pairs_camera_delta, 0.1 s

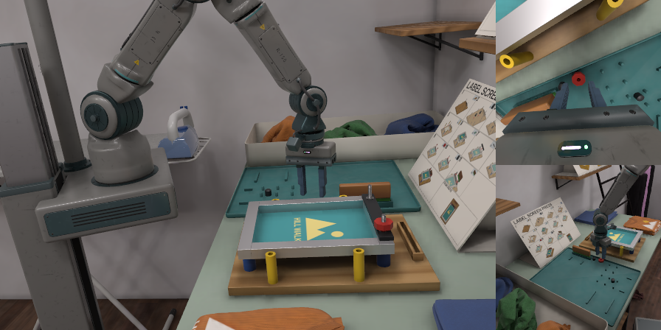R 159 63 1025, 10 94 31, -89 -5 45, 38. Base. Camera 1256, -10 -94 -32

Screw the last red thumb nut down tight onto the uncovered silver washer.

position x=+1 y=+10 z=+5 rotation rx=+0.0 ry=+0.1 rz=+0.0 | base forward=+0 left=+0 turn_left=+0.0
